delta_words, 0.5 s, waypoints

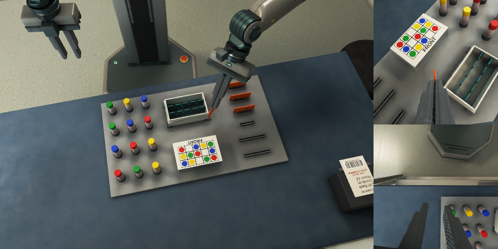R -336 737 570, 0 100 0, 100 0 6, 28. L 85 876 480, -27 87 -42, -84 0 55, 1. Base. Camera 1791, 0 91 42, 100 0 0

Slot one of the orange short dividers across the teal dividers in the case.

R left 1 L left 111 up 4 away 18 ccw 37 close 1 B500500500
